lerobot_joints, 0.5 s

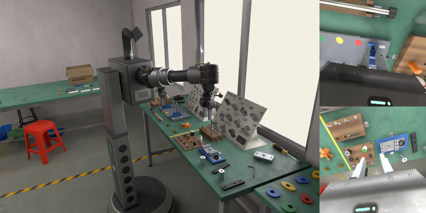R joints 116 70 -122 130 -78 1 -22, 364 -433 217, 0 0 -100, -17 -98 0, 41. L joints 80 43 -106 108 -70 -15 137, 461 297 73, 2 0 -100, 27 96 1, 17. Torso joints 812. Base. Camera -528 -1410 810, 46 81 -36, 86 -51 -7
{"right_j1.pos": 115.7, "right_j2.pos": 70.2, "right_j3.pos": -122.4, "right_j4.pos": 130.4, "right_j5.pos": -78.5, "right_j6.pos": 1.4, "right_j7.pos": -22.0, "right_grip.pos": 37, "left_j1.pos": 80.3, "left_j2.pos": 43.0, "left_j3.pos": -105.6, "left_j4.pos": 107.6, "left_j5.pos": -70.1, "left_j6.pos": -14.5, "left_j7.pos": 137.5, "left_grip.pos": 15, "t1.pos": 811.6, "forward.pos": 0.0, "left.pos": 0.0, "turn_left.pos": 0.0}

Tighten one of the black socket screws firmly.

{"right_j1.pos": 115.9, "right_j2.pos": 70.2, "right_j3.pos": -122.3, "right_j4.pos": 130.6, "right_j5.pos": -78.6, "right_j6.pos": 1.5, "right_j7.pos": -21.9, "right_grip.pos": 37, "left_j1.pos": 77.3, "left_j2.pos": 42.3, "left_j3.pos": -106.4, "left_j4.pos": 104.5, "left_j5.pos": -67.0, "left_j6.pos": -16.3, "left_j7.pos": 150.6, "left_grip.pos": 0, "t1.pos": 811.1, "forward.pos": 0.0, "left.pos": 0.0, "turn_left.pos": 0.0}
